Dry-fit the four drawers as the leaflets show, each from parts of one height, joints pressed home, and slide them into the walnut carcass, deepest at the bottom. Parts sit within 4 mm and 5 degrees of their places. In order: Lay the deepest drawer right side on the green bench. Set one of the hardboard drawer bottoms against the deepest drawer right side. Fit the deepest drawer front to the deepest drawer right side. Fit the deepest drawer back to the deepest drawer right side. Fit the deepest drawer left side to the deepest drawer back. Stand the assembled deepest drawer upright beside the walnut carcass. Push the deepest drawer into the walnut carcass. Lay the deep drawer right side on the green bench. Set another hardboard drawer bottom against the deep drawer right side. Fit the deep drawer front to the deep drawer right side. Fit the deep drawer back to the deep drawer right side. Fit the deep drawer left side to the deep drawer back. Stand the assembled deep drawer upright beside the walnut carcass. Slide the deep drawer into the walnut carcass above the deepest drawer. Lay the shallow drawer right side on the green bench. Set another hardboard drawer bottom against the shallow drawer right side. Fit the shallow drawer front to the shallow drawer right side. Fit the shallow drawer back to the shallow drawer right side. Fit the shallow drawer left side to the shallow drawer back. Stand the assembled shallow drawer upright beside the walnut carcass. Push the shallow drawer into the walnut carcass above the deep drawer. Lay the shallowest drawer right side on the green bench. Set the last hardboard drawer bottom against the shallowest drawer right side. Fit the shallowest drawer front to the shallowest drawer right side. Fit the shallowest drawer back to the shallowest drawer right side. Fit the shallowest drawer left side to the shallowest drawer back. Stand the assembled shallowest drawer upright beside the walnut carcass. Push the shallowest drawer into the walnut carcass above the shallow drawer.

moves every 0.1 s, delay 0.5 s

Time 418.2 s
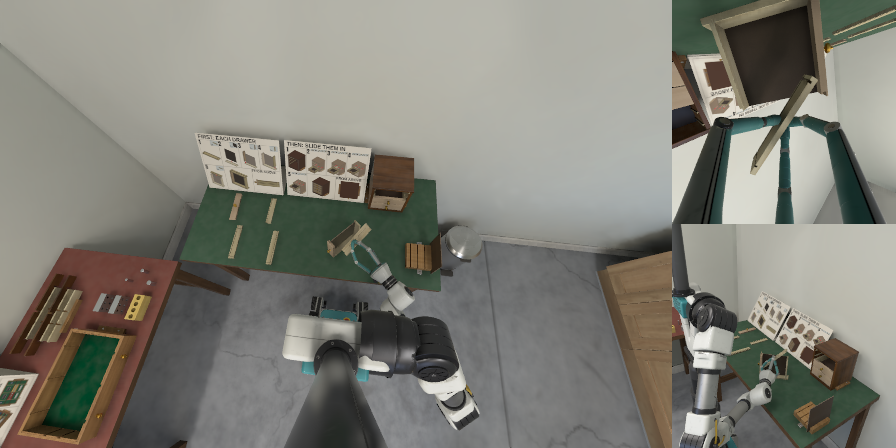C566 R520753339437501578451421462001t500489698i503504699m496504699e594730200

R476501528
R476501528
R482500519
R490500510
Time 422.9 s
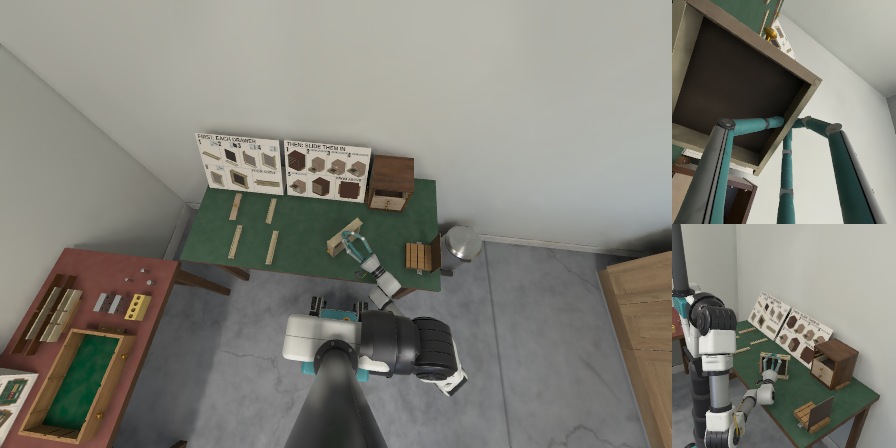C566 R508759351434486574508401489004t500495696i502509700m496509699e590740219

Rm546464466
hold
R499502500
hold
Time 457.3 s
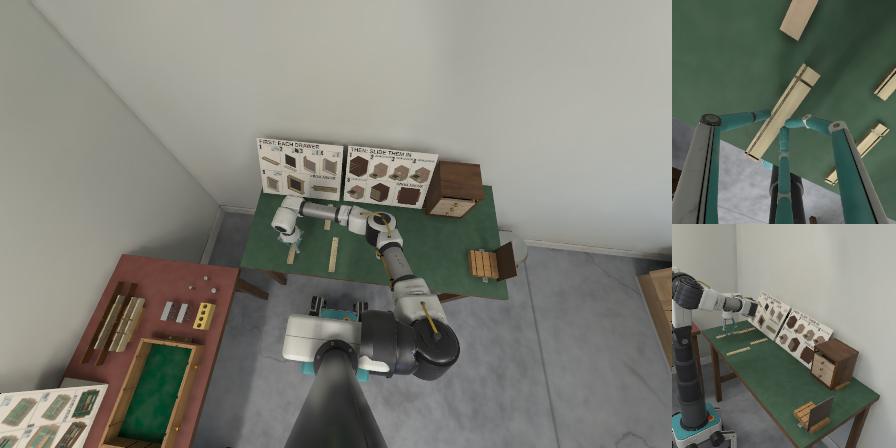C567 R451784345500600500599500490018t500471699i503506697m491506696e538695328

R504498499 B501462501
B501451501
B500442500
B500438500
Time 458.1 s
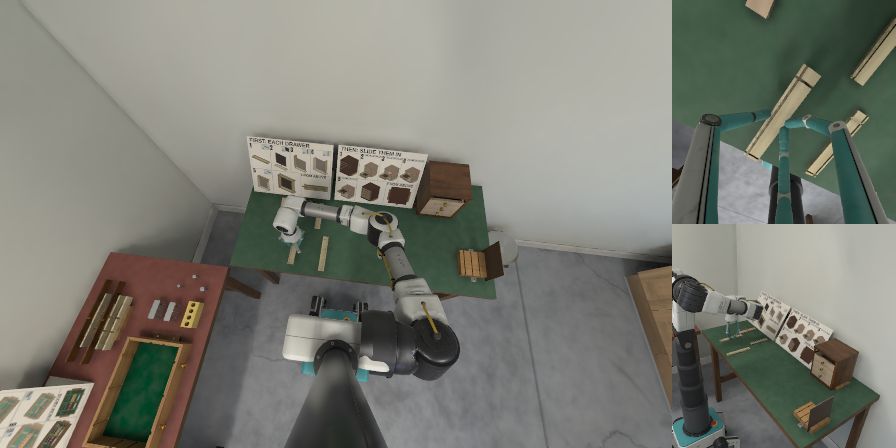C567 R455784344501600500599499490018t500471699i503506697m491506697e544694328

B500459500
B500470500
B500483500
hold
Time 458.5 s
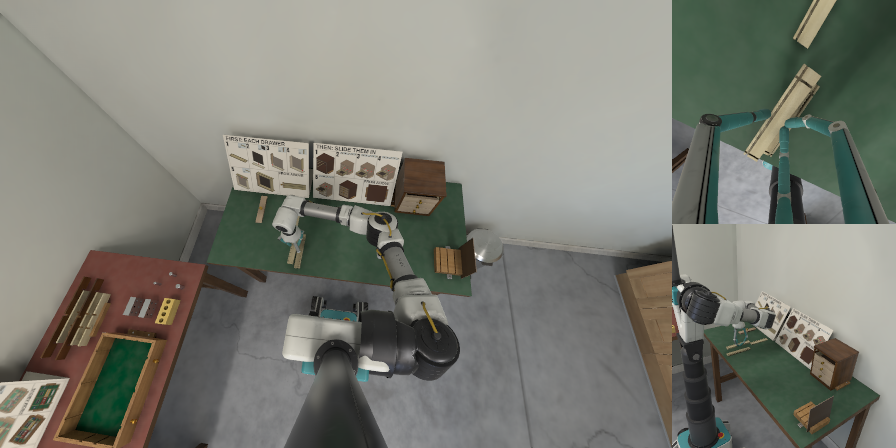C567 R451784345500600500599500489018t500471699i503506697m491506697e537695329

hold
hold
hold
hold
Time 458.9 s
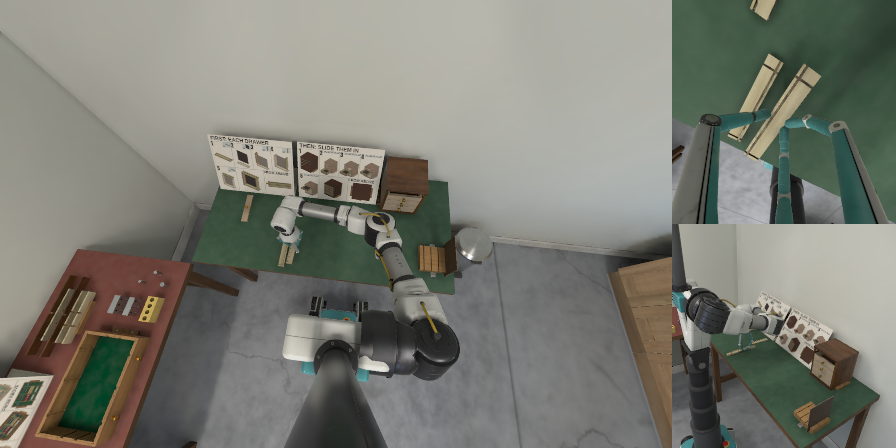C566 R448784345500600500599500490018t500471699i503506697m491506697e532695329

hold
hold
hold
hold
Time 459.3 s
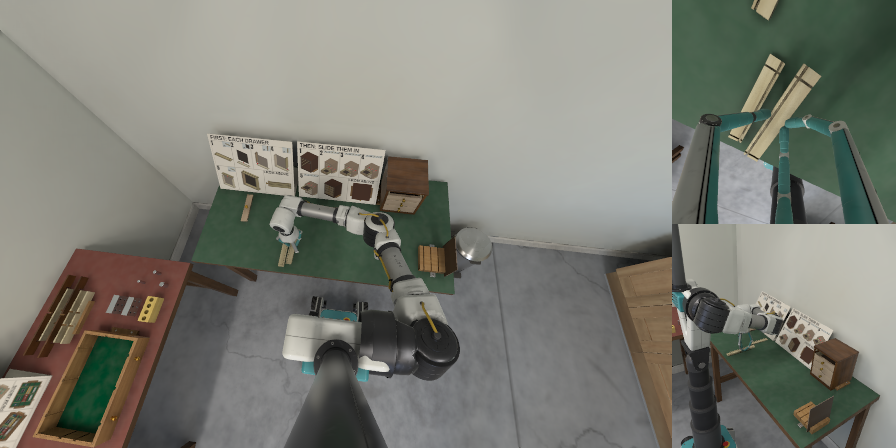C567 R451784345501600500599499490018t500471699i503506697m491506697e536695328

hold
R513500502500498500500
R529501505500495500500
R546501509500492500500
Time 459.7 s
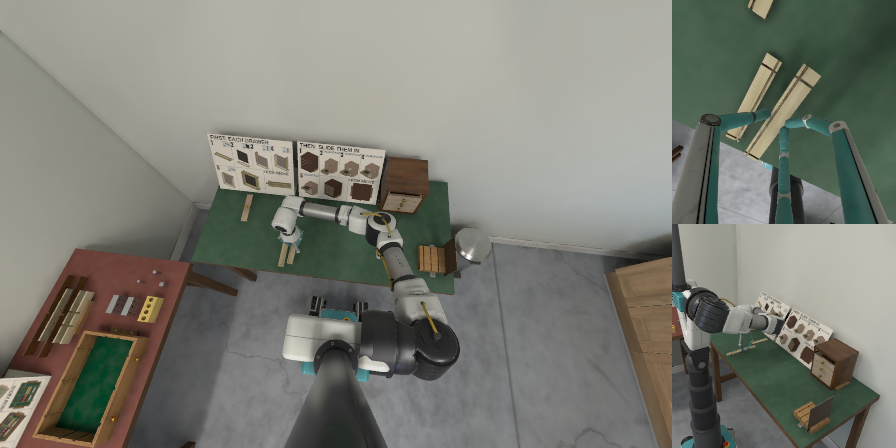C567 R451784345500600500599500490018t500471699i503506697m491506697e537695329

R556502510500490500500
R562502511500490500500
R564502511499489500500
R564502512499489500500
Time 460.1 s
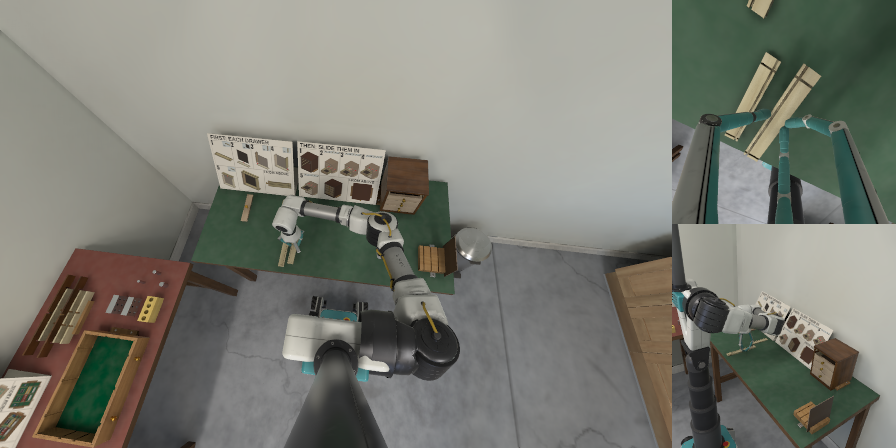C567 R455784346500600500600500492018t500471699i503506697m491506697e542694329

R564502512500489499500
R564502512500489499500
R563502511500489499500
R563502511499489499500
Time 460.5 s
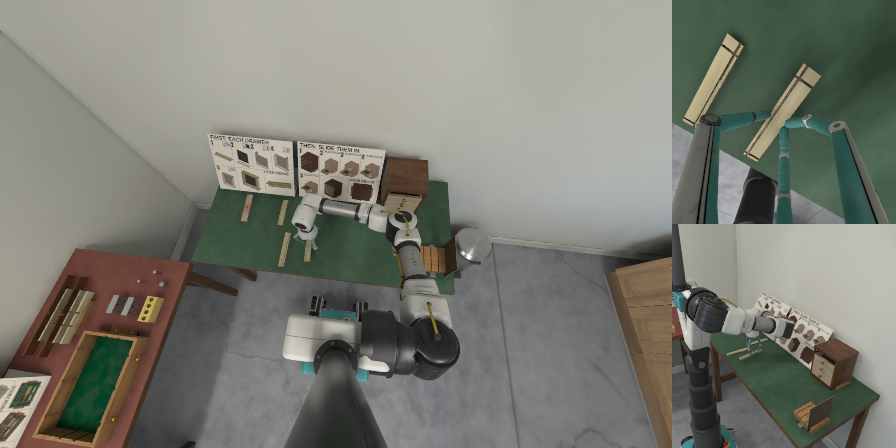C567 R475785350500600500600500504018t500471699i503506697m491506697e560693330

R563502512499489500500
R563502512500489500500
R563502512500489500500
R562502511500489500500
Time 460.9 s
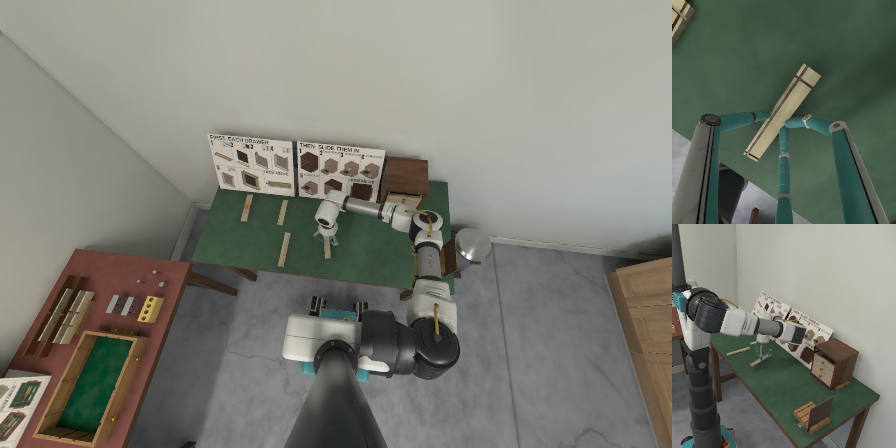C567 R497786354500600500599500517018t500471699i503506697m491506697e578690327

R560503511500490499500
R549507509500491499500
R536511506500494499500
R520514503500496500500
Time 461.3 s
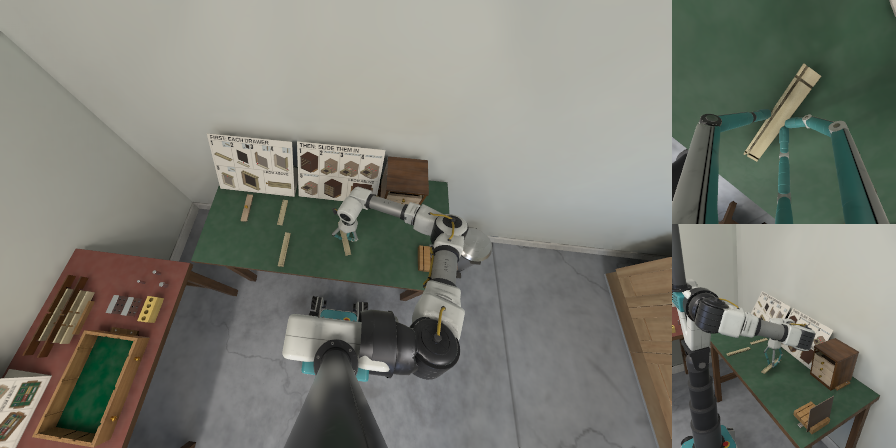C567 R518787358500600500596500529018t500471699i503506697m491506697e594687321

R508514501
R502510500
hold
hold
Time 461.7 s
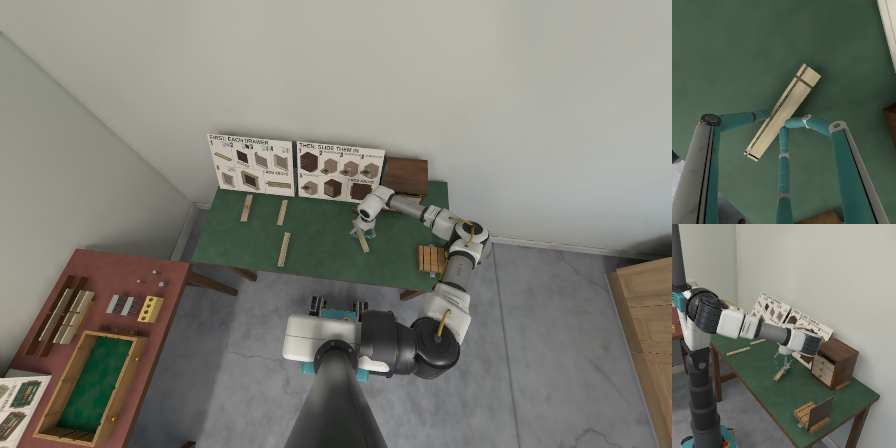C567 R535790362500600500592500539018t500471699i503506697m491506697e604685316

hold
hold
hold
hold
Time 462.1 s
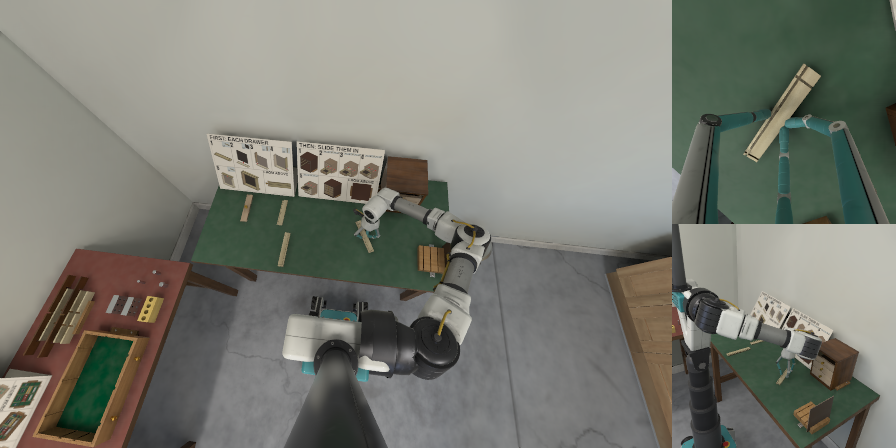C567 R538794362500600500591500541018t500471699i503506697m491506697e604687314

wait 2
Rt500513497i499494499m500494499
R500498499t500499500i499500500m500500501
Ri501500500m499500500
Rt500499500i502500500m498500500
R499499500t500499500i503500500m498501500
Rt500498500i504501500m497501500
Rt500491500i515506501m486507501
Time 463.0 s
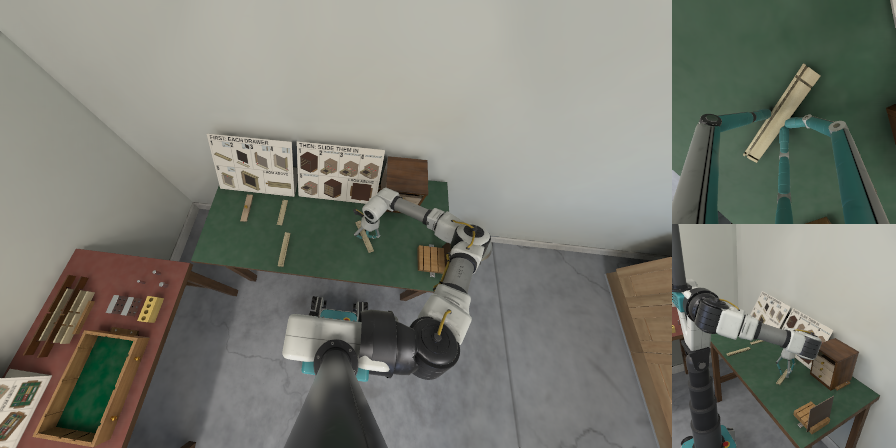C567 R538794362500600500591500541019t500471699i503507697m491506697e604687314

R499499499i520509502m485508502
Rt500496500i517507502m488507502
Rt500502500i509503501m494503501
Rt500504500
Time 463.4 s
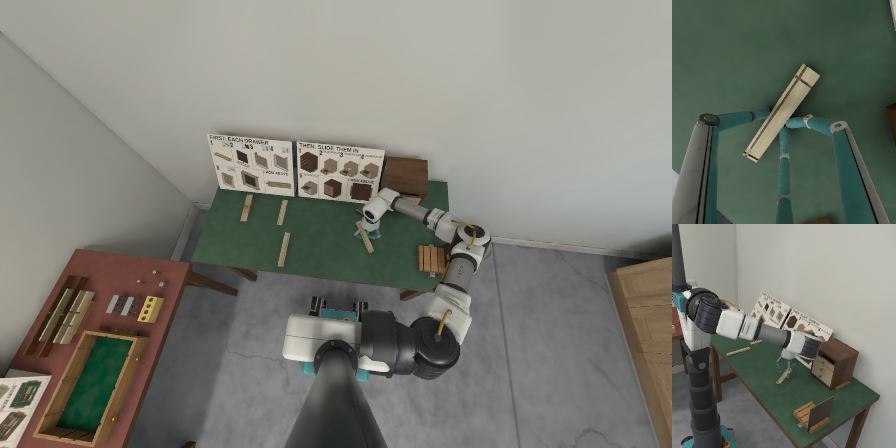C567 R538794363500600500591500541024t500468699i505508697m489507697e604687314

Rt500504500i502500500
R499495499t500504500
R499488499t500503500
R499482499t500502500
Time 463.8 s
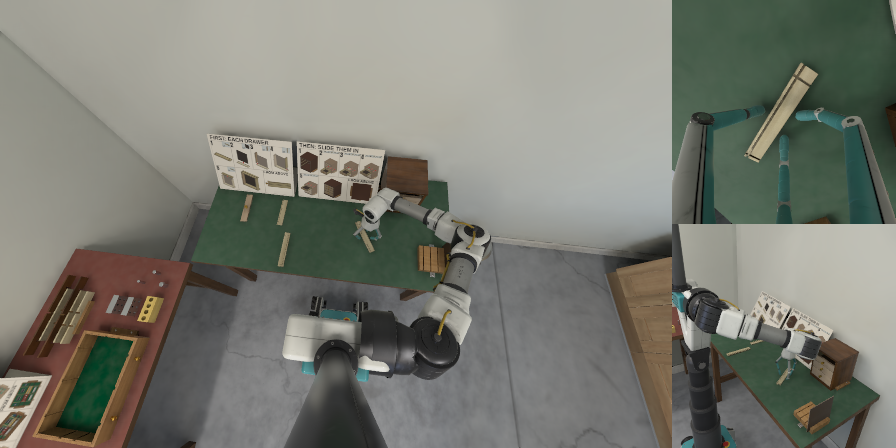C567 R538794363500600500591500541054t500460699i526516699m474516699e604687314

R499478499
R499481499
R499488499
R499494499
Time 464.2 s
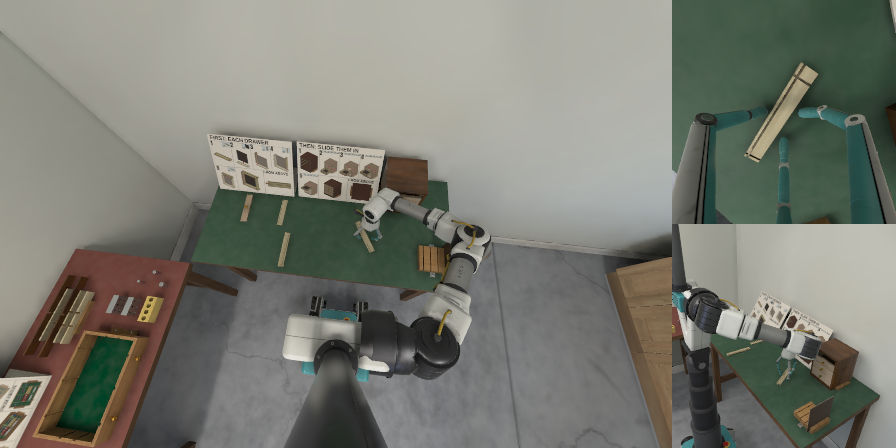C567 R538793362500600500591500541053t500466699i528516699m472516699e605686314

hold
hold
hold
R511494495500502500500t500503500i498499500m502499500
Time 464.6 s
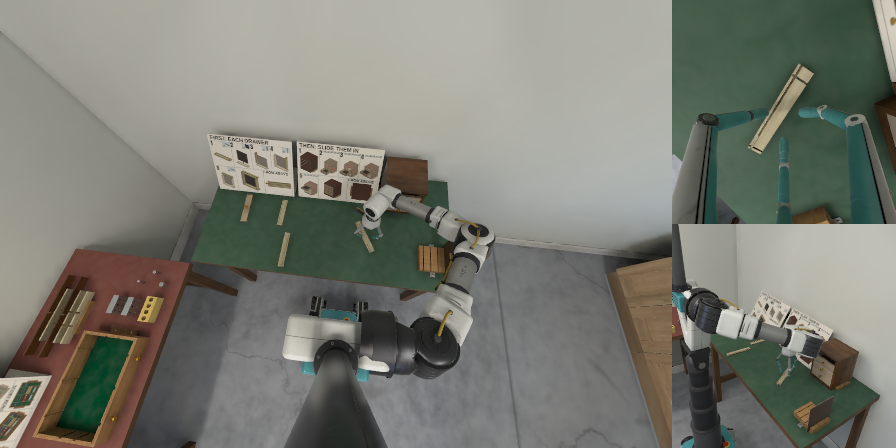C567 R538787363500600500591500541052t500467700i528516699m472516699e606683314

R524488490500504500500t500508500i494496500m507496500
R538481484500507500500t500512500i490494500m510494500
R546476481500508500500t500506500i496497500m504498500
R550472479500509500500t500506499i494496499m506496499
R551469480500509500500t500502500i499500500m501499500
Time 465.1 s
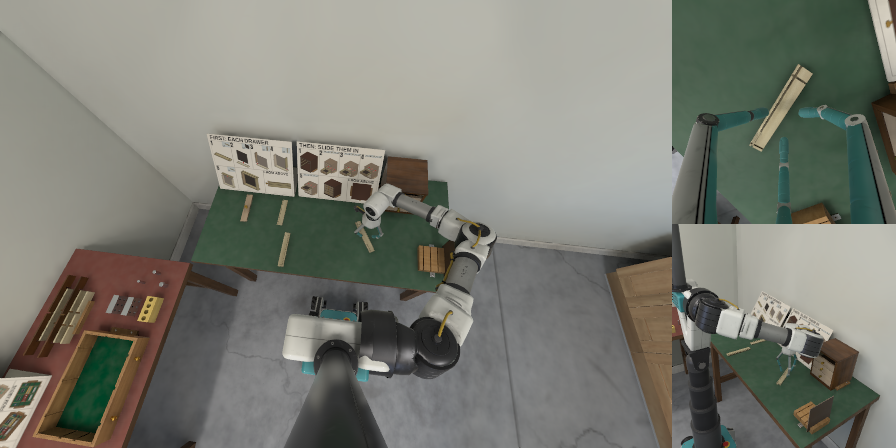C567 R538786362500600500591500541052t500467700i528516699m472516699e607683314

R550466480500509500500t500502500i498499500m502498500
R549465480499509499500t500509498i489494497m511494497
R549464480499509499500t500501500i499500500m501500500
R548463481499509500500t500506498i493496498m508496498
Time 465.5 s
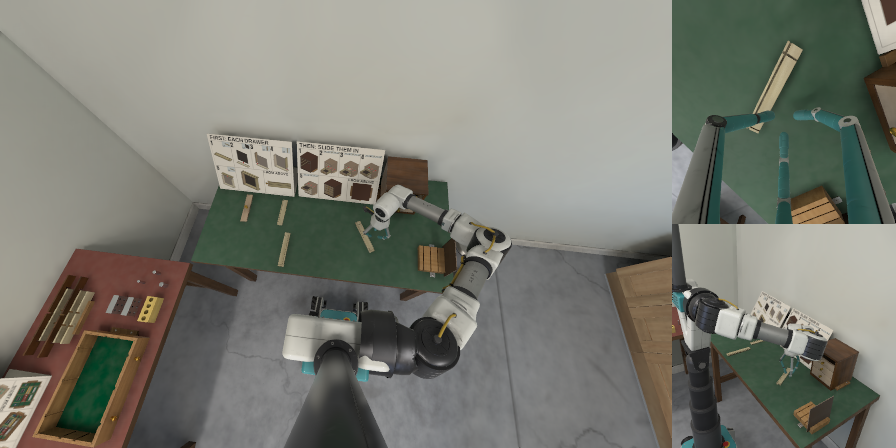C567 R551780358500600500594500534033t500478699i520511699m480512699e620678304

R548462481499508500500t500495501i505503502m495503502
R548462480499508500500
R549464480500508499500m494503502
R549466480500509499500
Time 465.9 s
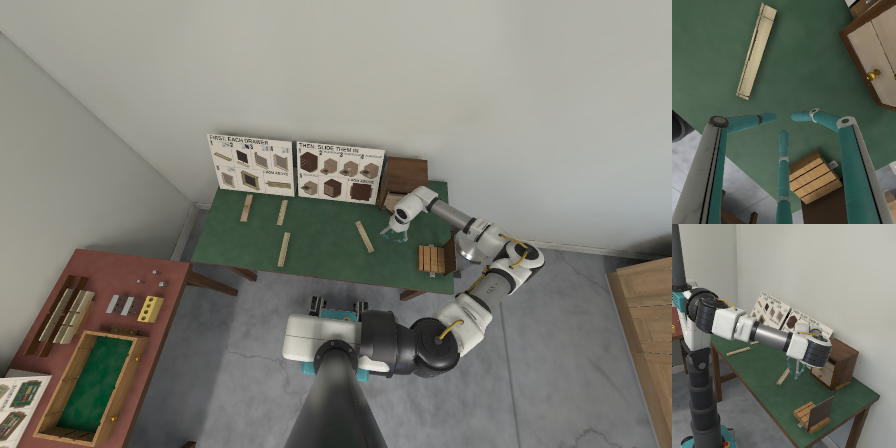C567 R568769351500600501597500524015t500485698i512507697m488507697e631671290

R551469480500509499500
R553473479499510500500
R555482478499510500500
R556491477499510500500
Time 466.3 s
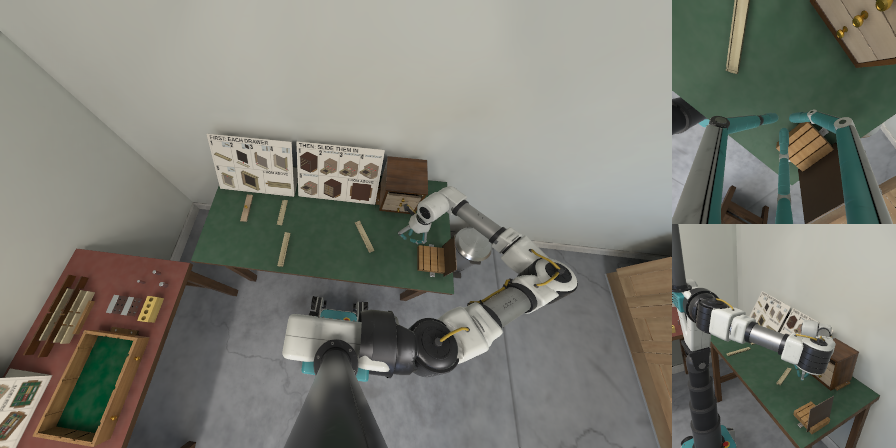C566 R585757345500600500599500514024t500481699i516509699m485509699e639664275

R556502478500510500500
R553510479500509499500
R545515482500508499500
R534514486500506499500
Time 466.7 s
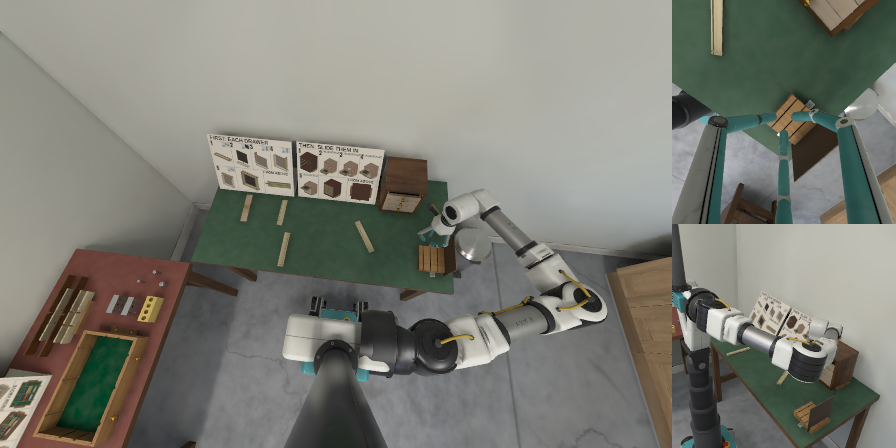C566 R603747339500600500600500503026t500480699i517510699m483509700e644660259

R520510491
hold
hold
hold
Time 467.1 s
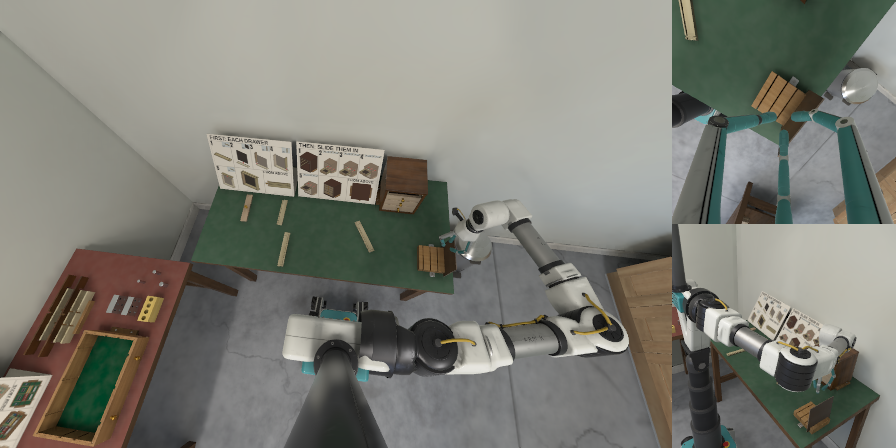C566 R621748332500600500600500492026t500480699i517510699m483509700e645659247

hold
R498505499i499499500m502499499
R499511500t500505499i493496498m508495498
R499516500t500501500i499499500m501499500
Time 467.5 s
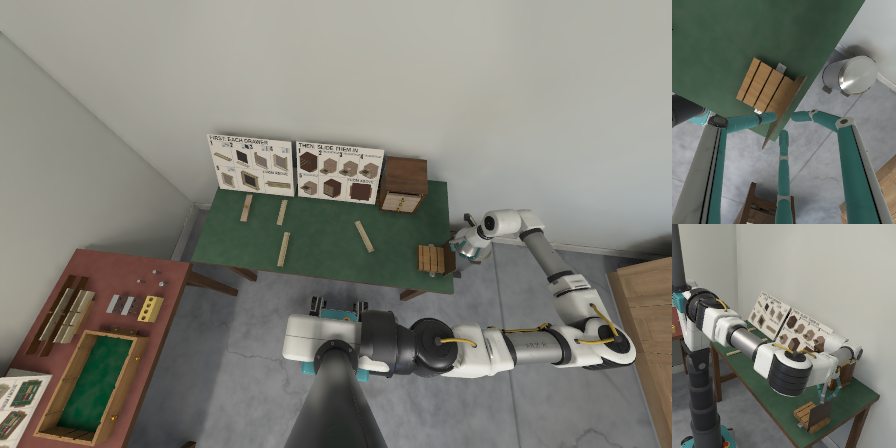C566 R628752329500600500599500488026t500480699i517510699m483509700e645658244

R499517500t500504499i496497499m504498499
R498516499t500499501i502501501m497502501
R499514499
R499510499
hold
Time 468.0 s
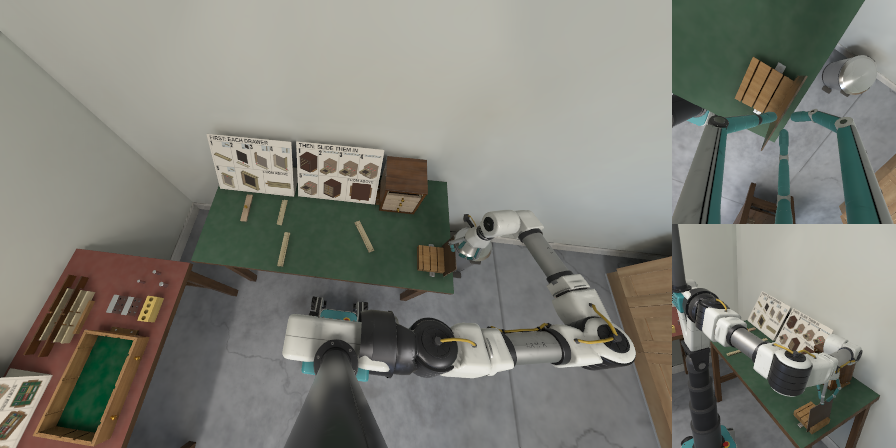C566 R628754329500600500599500487017t500483699i513507698m488507698e645659245

hold
hold
hold
Rt500505500i497498500m504498500
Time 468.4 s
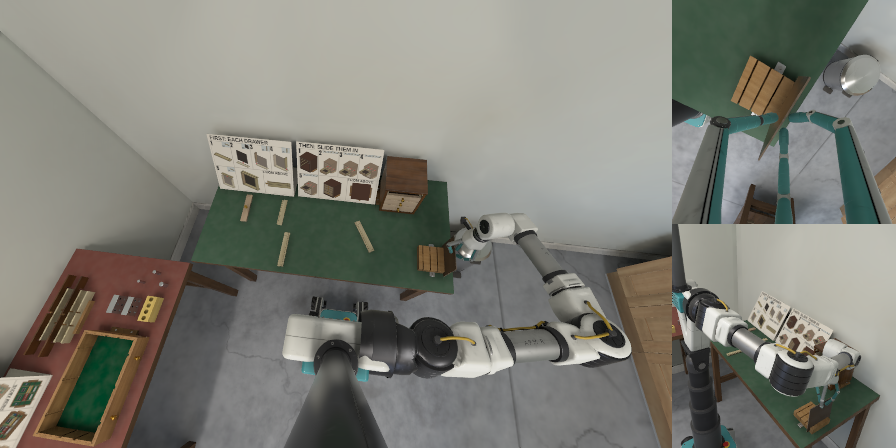C566 R628760330500600500599500488021t500482699i514508699m486508699e645660246

hold
Rt500505500i496498500m504498500
Rt500505500i496498500m504498500
Rt500505500m504498500
Rt500505500i496498500m504498500
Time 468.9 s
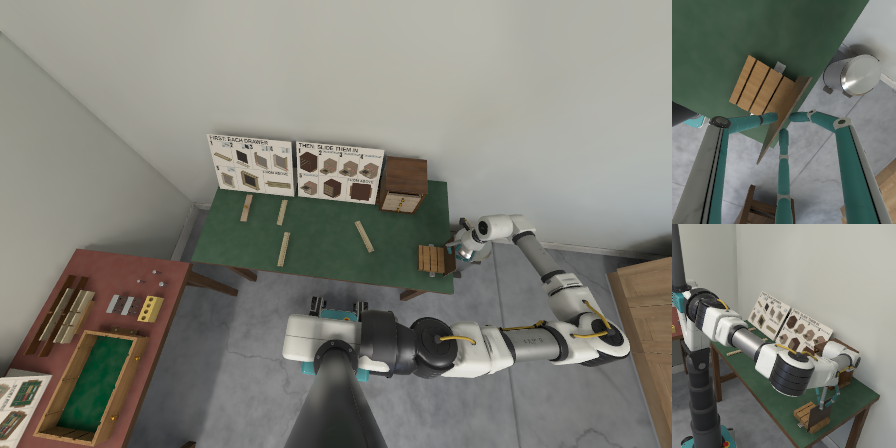C566 R628761330500600500599500488019t500484700i514508699m486508699e645660246

Rt500501500m504497500
Ri501500500m504497500
Rt500500499m505496499
Rt500513495i487492494m513492493
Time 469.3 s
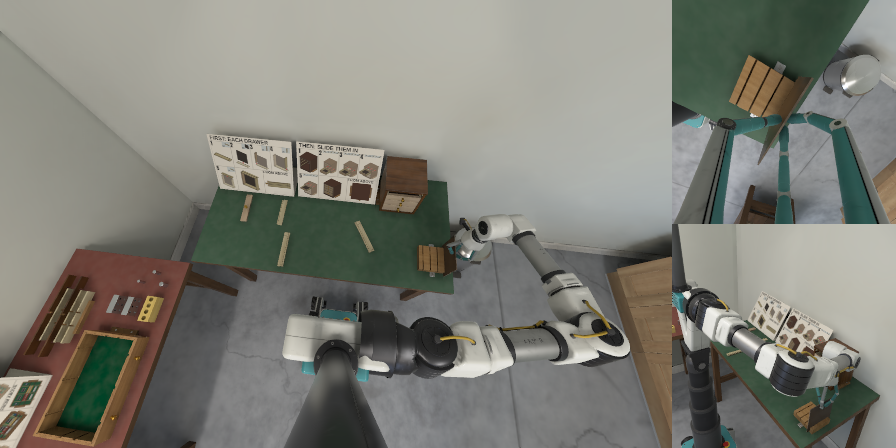C566 R628761330500600500599500488007t500491700i509505699m492505699e645660246

Rt500524490i473484487m525485486
Rt500531485i464479479m533479478
R498493499
R499484499t500529487
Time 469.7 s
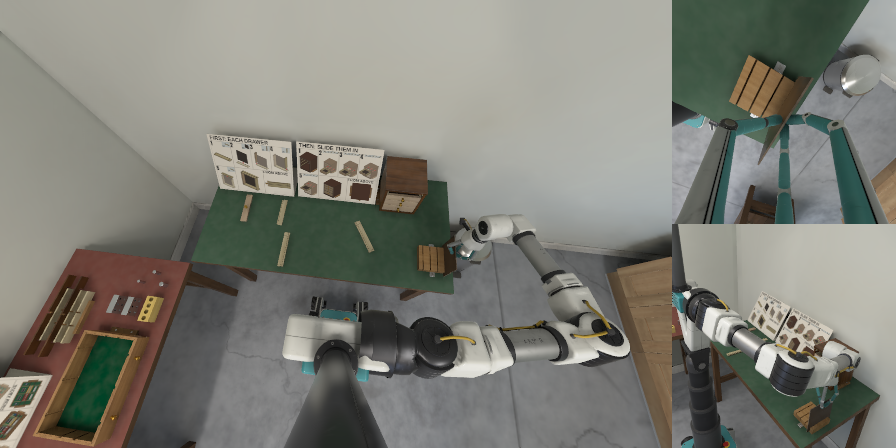C566 R628761330500600500599500488004t500490700i509505699m495504700e645660246

R499476499i467480480
R499473499
R498477499
hold
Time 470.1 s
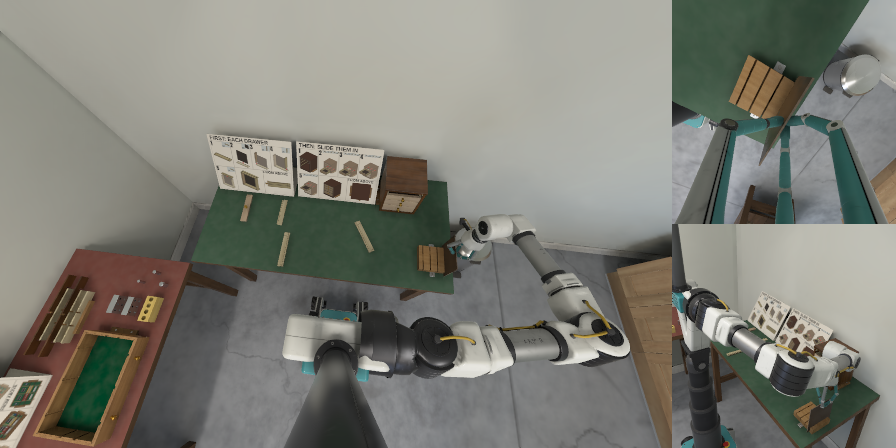C566 R628761330500600500599500488000t500494698i505504698m498504698e645660246

hold
hold
hold
R486496504500498500500
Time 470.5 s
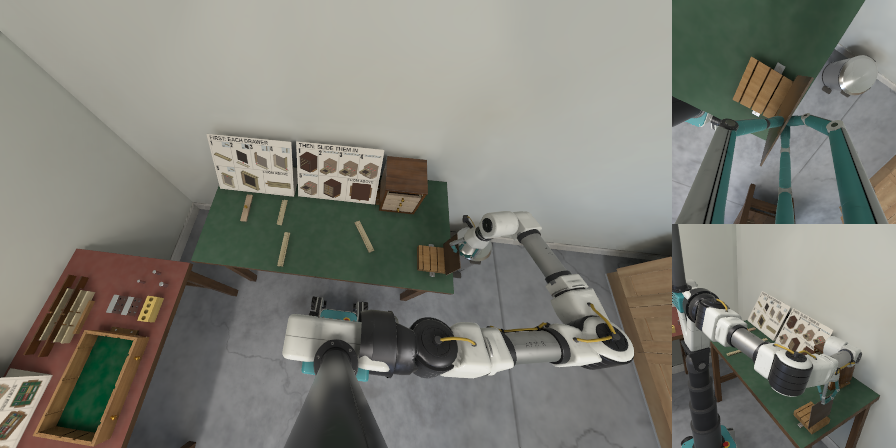C566 R629753330501600500599500487000t500494698i505504698m498504698e645659245

R472495509500496500500
R455494515500494500500e499502525
R446494518500493500500e498500532
R440493520500491500500e496501537
R438494520500491500500
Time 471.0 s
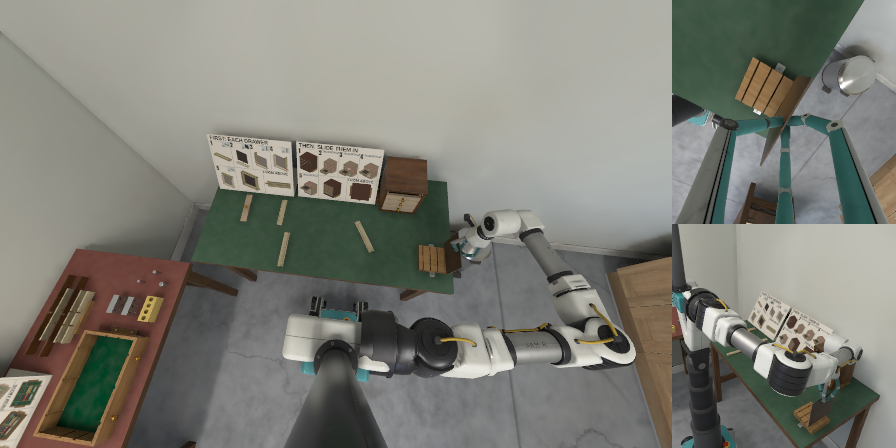C566 R628752330500600500599500488000t500494698i505504698m498504698e645659245

R438495520500491500500
R438496520500491500500
R438497520500491500500
R437498520500491500500
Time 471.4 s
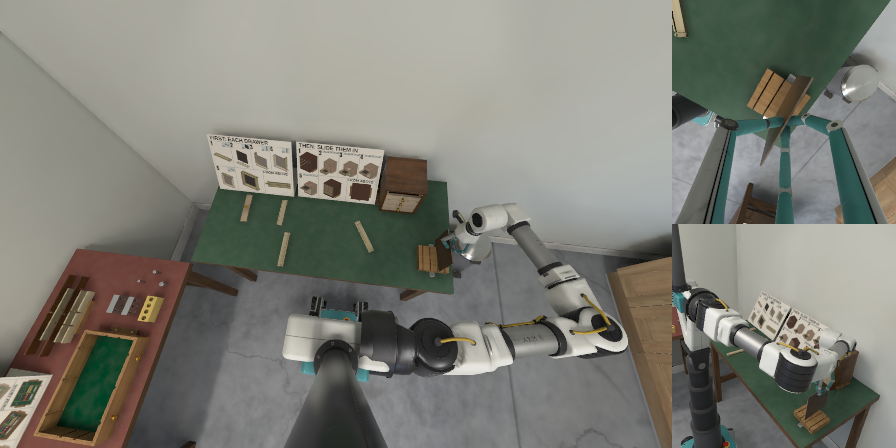C566 R614751335500600500600500494000t500494698i505504698m498504698e644659255

R437499520500491500500
R438501520500491500500e477505550
R438503520500491500500
R438504520500491500500
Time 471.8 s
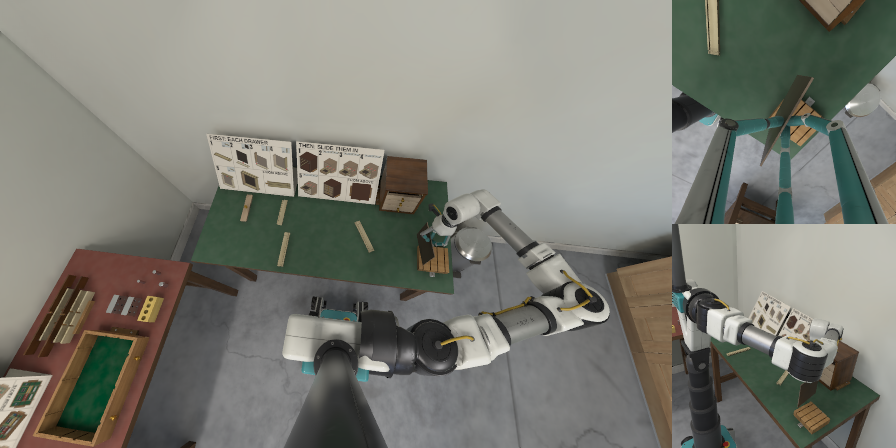C566 R594750342501600500600499505000t500494698i505504698m498504698e640661271

R438504520500491501500
R439505520500492501500
R439506520501492500500
R442508519501492500500
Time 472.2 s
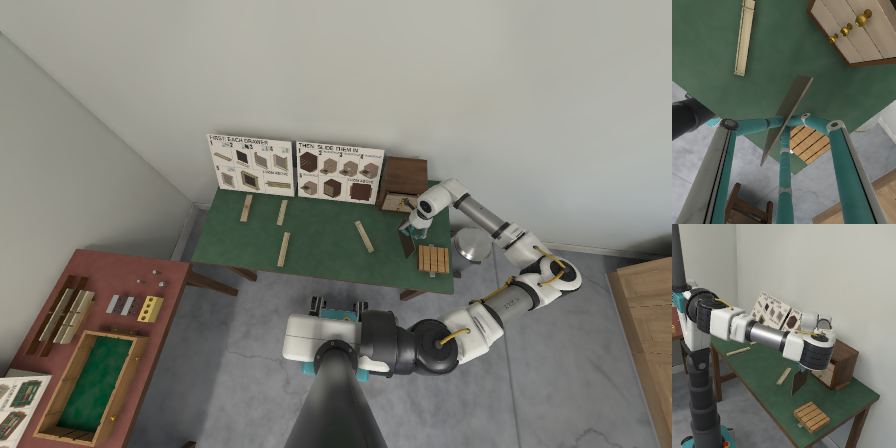C566 R573750349501600500599499516000t500494698i505504698m498504698e633663289

R453513514501493500500
R469516509
R484513504
R493506501
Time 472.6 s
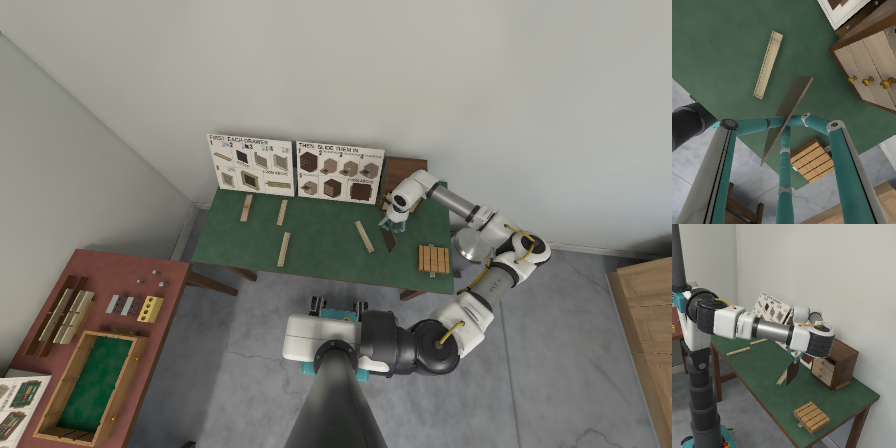C567 R553752356500600499597500526000t500494698i505504698m498504698e621666305

hold
hold
R499499499500499500500
hold
